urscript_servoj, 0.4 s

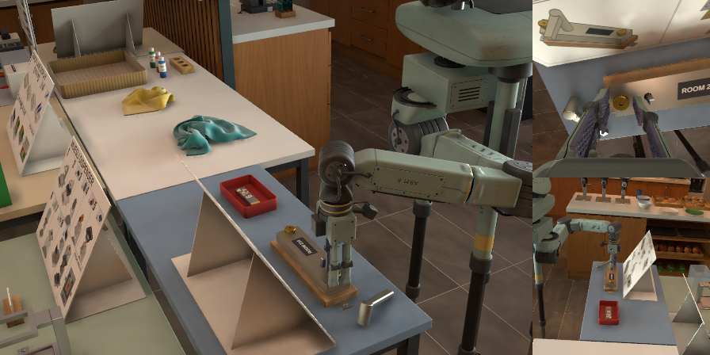R joints -98 95 76 119 79 100 158, 550 253 865, 0 0 -100, -2 -100 0, 38. Torso joints 587. Base. Camera 951 1171 1621, -24 -85 -47, -95 29 -4
servoj([-1.7074, 1.6545, 1.3280, 2.0847, 1.3792, 1.7390, 2.7607])
rq_move(174)
set_torso([0.587])
set_base([0.000, 0.000, 0.0000])

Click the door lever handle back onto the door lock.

servoj([-1.7595, 1.6806, 1.2551, 2.0760, 1.3444, 1.7453, 2.7065])
set_base([0.000, 0.000, 0.0001])
